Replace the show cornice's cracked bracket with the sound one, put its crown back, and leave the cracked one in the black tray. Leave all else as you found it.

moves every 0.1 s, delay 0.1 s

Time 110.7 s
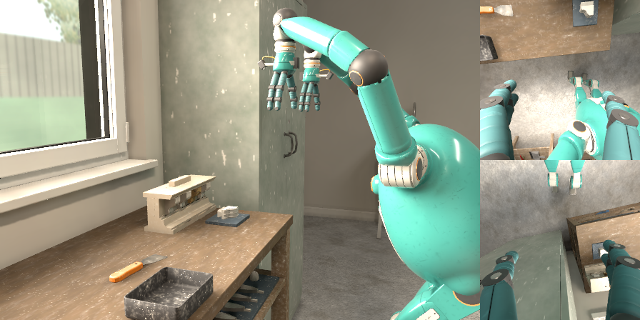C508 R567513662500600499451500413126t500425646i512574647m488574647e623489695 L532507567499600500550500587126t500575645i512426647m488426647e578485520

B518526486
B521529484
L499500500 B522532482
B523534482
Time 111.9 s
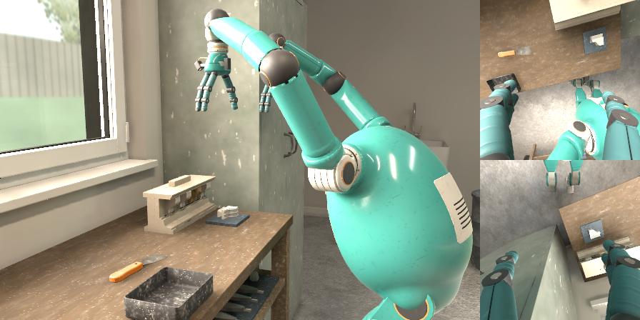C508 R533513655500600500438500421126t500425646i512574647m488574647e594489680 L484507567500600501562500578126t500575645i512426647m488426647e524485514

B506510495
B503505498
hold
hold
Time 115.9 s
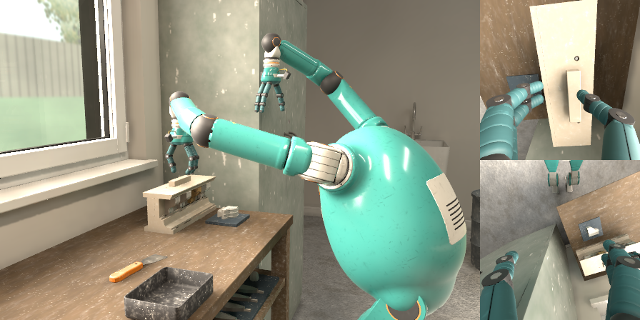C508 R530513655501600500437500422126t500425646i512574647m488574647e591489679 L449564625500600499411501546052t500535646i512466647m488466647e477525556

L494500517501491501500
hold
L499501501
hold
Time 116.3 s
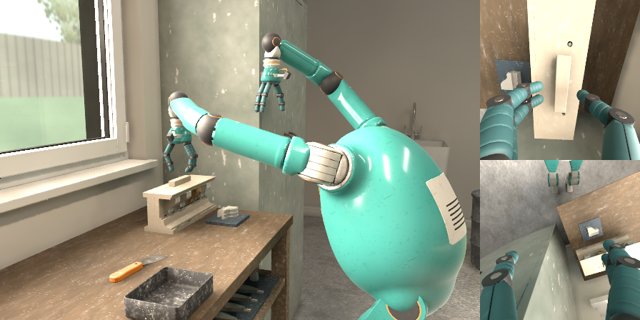C508 R530513655500600500437500422126t500425646i512574647m488574647e591489679 L447563632500600500407500536052t500535646i512466647m488466647e480525568

Lt500499500i500501500m500501500
L500504500t500494500i500505500m500505500
L500509501500500499500
L499515502500501499500t500494500i500505500m500505500
L500518503t500495499i500503499m500503499
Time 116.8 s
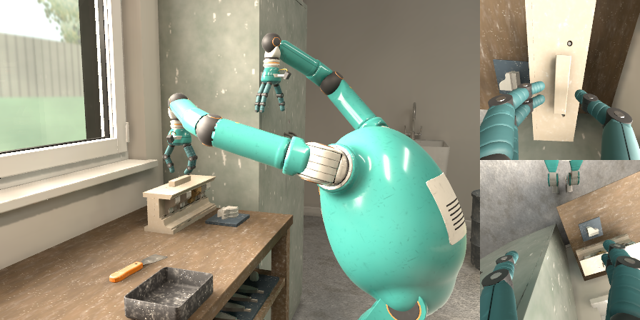C508 R530513655500600500437500422126t500425646i512574647m488574647e591489679 L447565632500600500407500536044t500531646i512470647m488470647e479526568

L500517502t500485495i500511497m500511497
L500514500t500494498i500504499m500504499
L500509500t500503501i500500501m500500501
Lt500507503
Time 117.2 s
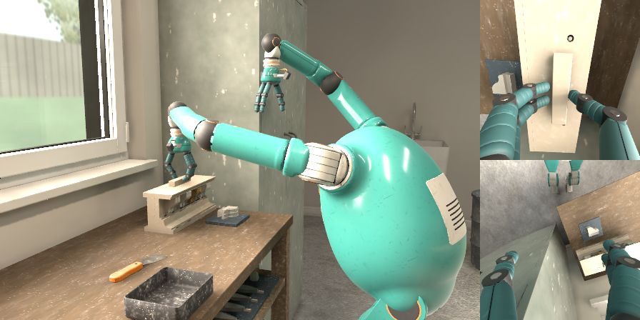C508 R530513655500600500437500422126t500425646i512574647m488574647e591489679 L447572633500600500407500537026t500521643i512478645m488478645e478529567

Lt500506502
L500500500t500502500
Lt500498500i500501500m500501500
Lt500494500i500505500m500505500
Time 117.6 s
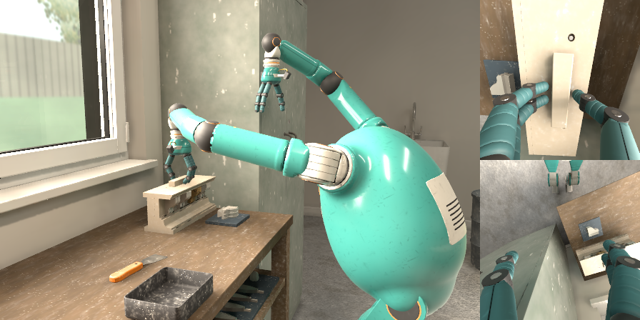C508 R530513655500600500437500422126t500425646i512574647m488574647e591489679 L447574633500600500407500537036t500527646i512475647m488475647e478530567

hold
Lt500494500i500505500m500505500
Lt500494500i500505500m500505500
Lt500499500i500505500m500505500
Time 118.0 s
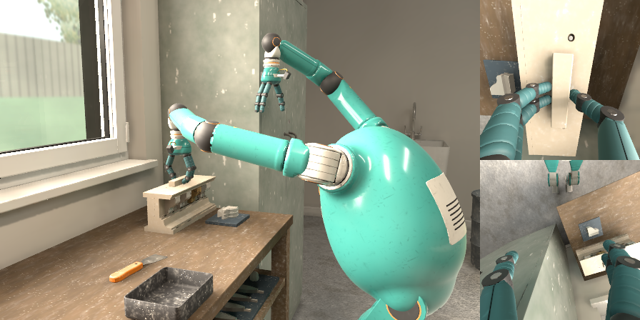C508 R530513655500600500437500422126t500425646i512574647m488574647e591489679 L447574633500600500407500537025t500521646i512480647m488480647e478530567

Lt500498499i500501500m500501500
Lt500484494i500511496m500511496
Lt500471486i500520491m500520491
Lt500465480i500526488m500526488
Li500526488m500526488
L501494500t500466481m500527488
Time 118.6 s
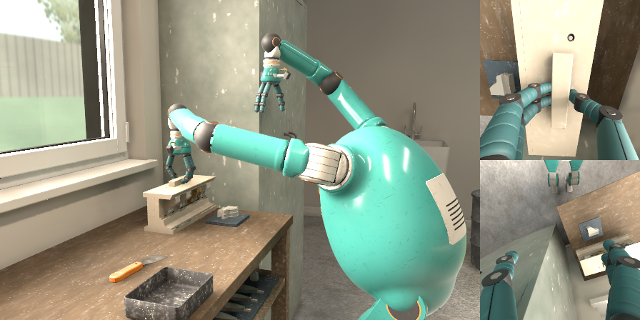C508 R530513655500600500437500422126t500425646i512574647m488574647e591489679 L446574633500600500407500537020t500519645i512482646m488482646e478530567

L501485500i500527488
L503477494
L507474484
L512477469
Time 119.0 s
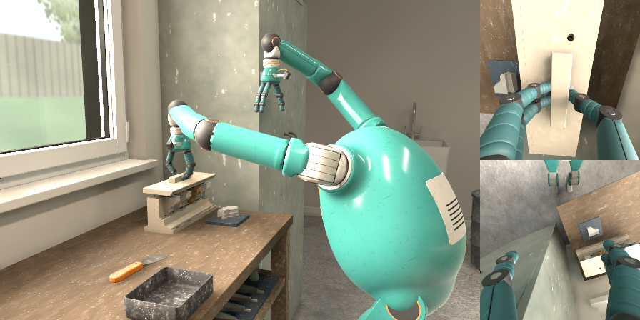C508 R529513655500600500437500422126t500425646i512574647m488574647e591489679 L447569632500600500407500537019t500518645i512482647m488482647e478528566

L518487455
L522496447
L523500445500500499500
L523502446
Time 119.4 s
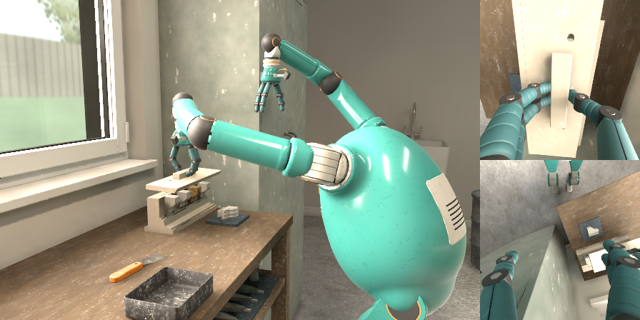C508 R529513655500600499437500422126t500425646i512574647m488574647e591489679 L454564614500600500407499537019t500518645i512482647m488482647e475526545

L523506446
L522513448
L520521450
L519527453
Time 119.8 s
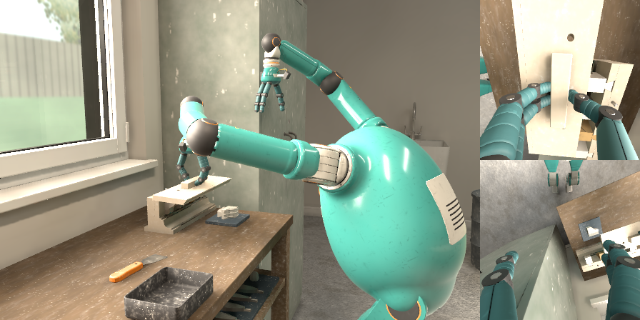C508 R530513655500600499437500422126t500425646i512574647m488574647e591489679 L464568590500600501407499537019t500518645i512482647m488481647e479526519

L519531456
L518534458
L517534460
L513533468t500468482i500528486m500528486
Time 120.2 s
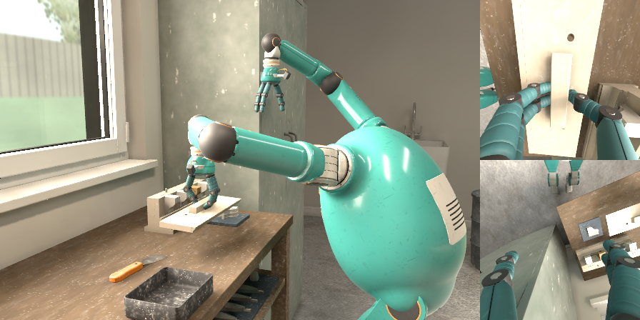C508 R529513655500600499437500422126t500425646i512574647m488574647e591489679 L471583570500600500407500537019t500518645i512481647m488481647e489527498

L509533479
L505528490
L502520497
L500512500
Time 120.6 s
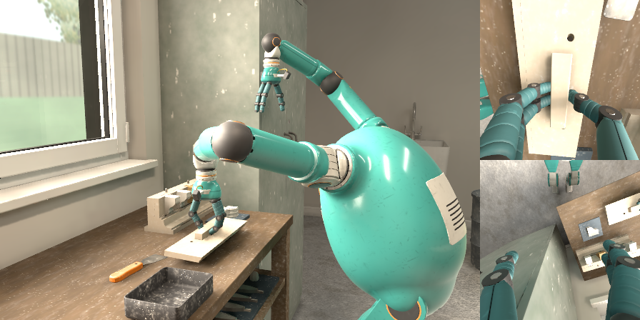C508 R530513655500600499437500422126t500425646i512574647m488574647e591489679 L476598560500600500407500537019t500518645i512482647m488482647e496526490

L500508500
L500504500
hold
hold
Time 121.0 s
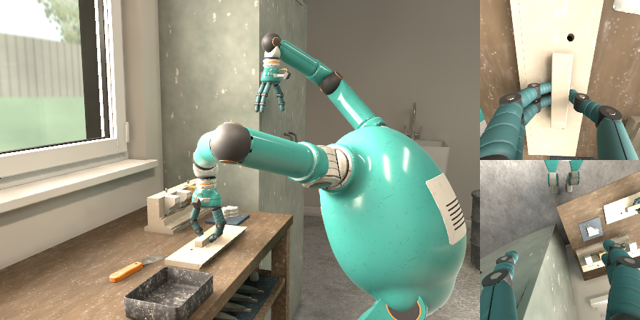C508 R530513655500600500437500422126t500425646i512574647m488574647e591489679 L475603560500600500407500537019t500518645i512482646m488482646e495527490

L500498500
hold
hold
hold
hold
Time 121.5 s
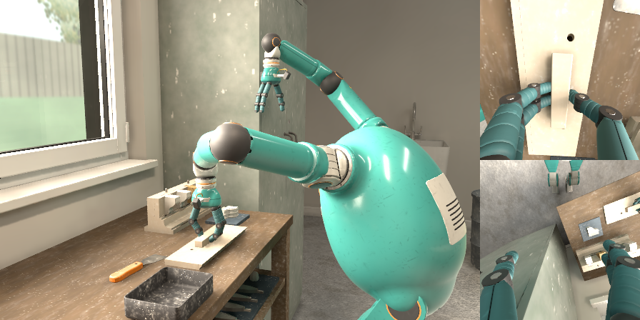C508 R530513655500600500437500422126t500425646i512574647m488574647e591489679 L475603560501600500407501537019t500518645i512482646m488482646e495527490

L500501500t500481492i500516494m500516494
L501502499501500500500t500498500i500502500m500502500
L501502499t500501500i500499500m500499500
Lt500502500i500498500m500498500
L500503500499500500500t500503500i500497500m500497500
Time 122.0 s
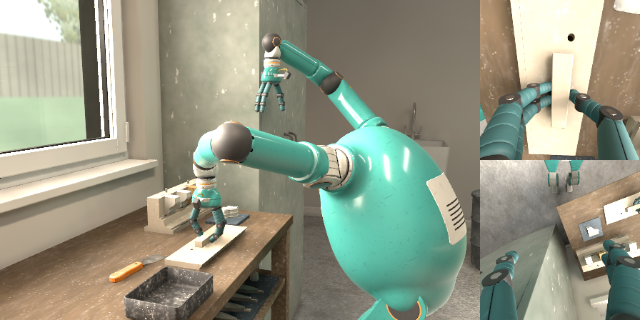C508 R530513655500600500437500422126t500425646i512574647m488574647e591489679 L476603560501600501407500537023t500521645i512480647m488480647e495526490

L501501500t500507500i500493500m500493500
L501492500t500509500i500492500m500491500
L499481501500501500500t500509500m500492500
L494471507500507500500t500503500i500498500m500497500
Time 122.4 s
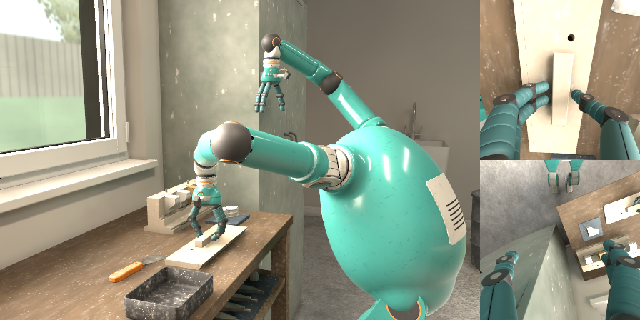C508 R530513655500600500437500422126t500425646i512574647m488574647e591490679 L476600560500600500407500537037t500528645i512474646m488473647e495526490

L488466514500514500500m500501500
L482468521500520499500t500498500m500501500
L479472526500525499500t500499500m500501500
L478474529500527500500
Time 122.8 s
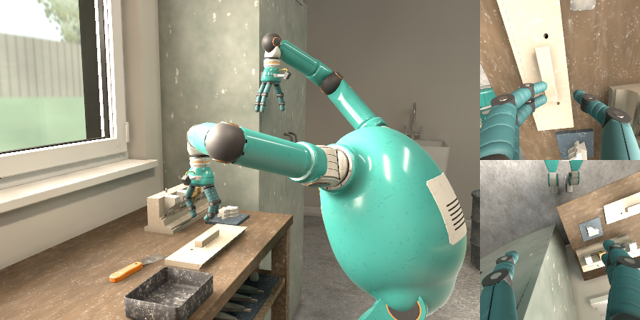C508 R530513655500600500437500422126t500425646i512574647m488574647e591489679 L470586567501600500419500558040t500529645i512473646m488472647e491527494

L479475530500526500500
L482478534500526500500
L485481540500526501500e480503541
L489485547500526501500e481501549
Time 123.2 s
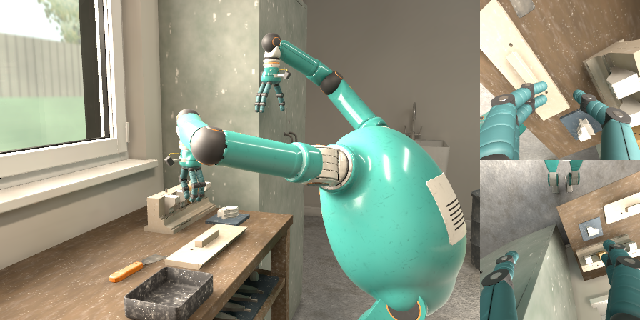C508 R530513655500600500437500422126t500425646i512574647m488574647e591489679 L461576582501600500449501586039t500529645i512473646m488472647e482530509

L494488554500526501500e484500553
L498491559500525500500e487502558
L499493560500524500500
L500495560500524501500
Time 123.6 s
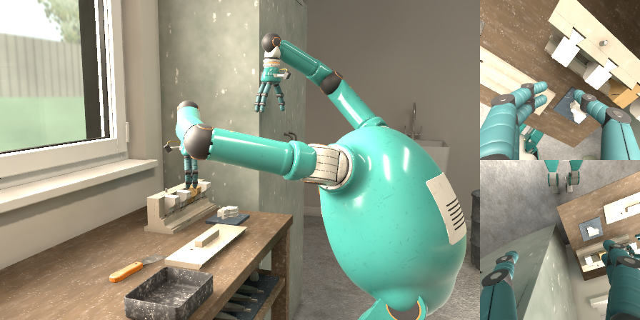C508 R530513655500600500437500422126t500425646i512574647m488574647e591489679 L459571606501600499486501599039t500529645i512473646m488472647e475530532

L501494560501524501500
L501497557501524500500
L500500550501523500500
L500504533501518501500
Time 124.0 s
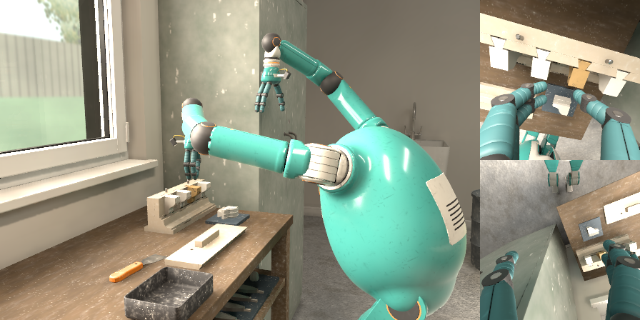C508 R530513655500600500437500422126t500425646i512574647m488574647e591489679 L460569632501600499523501597039t500529645i512473646m488472647e476531560

L500507515501512501500
L499506504
hold
hold
